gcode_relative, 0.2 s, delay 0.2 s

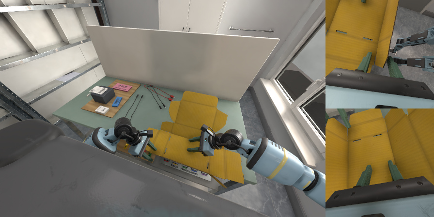R 419 -26 868, 0 68 -73, 100 1 1, 47. L 303 149 878, 0 -55 -83, -100 -2 1, 45. Base. Camera 114 27 1425, 66 23 -71, 33 -94 0

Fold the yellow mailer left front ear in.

T1 G91 G1 X0.0 Y0.0 Z0.0 A0.0 B0.0 C0.0 S47.0
T2 G91 G1 X16.0 Y1.4 Z1.5 A0.0 B-0.1 C-0.5 S45.4
